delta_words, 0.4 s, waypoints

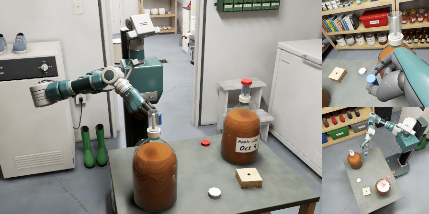R -22 514 1030, 74 67 10, 13 1 -99, 8, tips 15 30 124, 16 62 125, 6 44 67, -10 42 59, -22 41 54. Base. Camera 792, -1 43 90, 100 1 0

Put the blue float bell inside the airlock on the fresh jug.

R left 64 up 114 near 106 cw 23 close 8t500505498i501495498m500500500r500500500l500500500 B500500500
